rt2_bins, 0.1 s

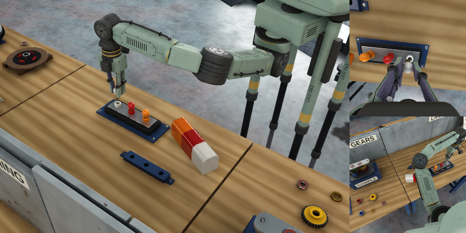R 719 -274 961, 0 1 -100, 37 -93 -1, 24. Base. Camera 1209 672 1744, -47 -59 -66, -78 62 1

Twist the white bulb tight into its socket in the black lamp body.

0 128 127 124 128 128 128 209 128 128 128
